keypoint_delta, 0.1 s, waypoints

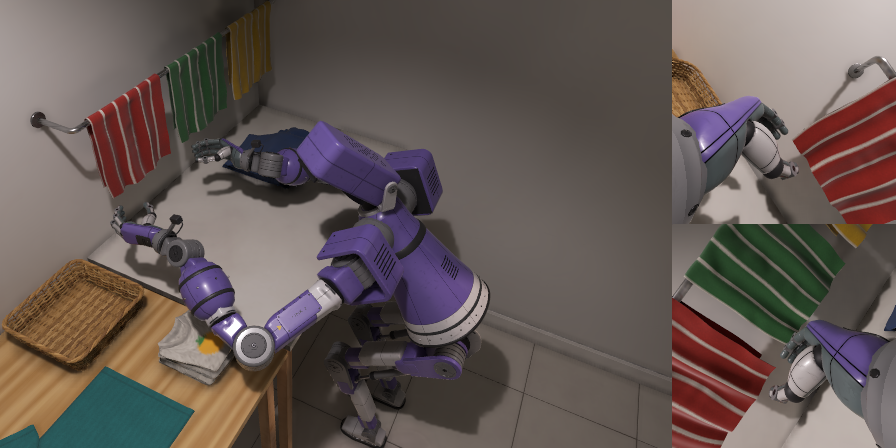R -359 968 1300, -94 3 -34, -34 4 94, 49, tips 15 15 124, 21 79 125, 4 79 125, -13 79 122. L -479 966 1045, -34 4 94, 94 -4 34, 49, tips 15 -15 124, 21 -79 125, 4 -79 125, -13 -79 122. Base. Camera 2032, 4 69 72, 100 -5 0

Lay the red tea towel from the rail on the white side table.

R487496501500501504503502496t500503500i500499500m500499500r500499500 L490494506495501498504501501t500497500i500502500m500501500r500500500 B500500500
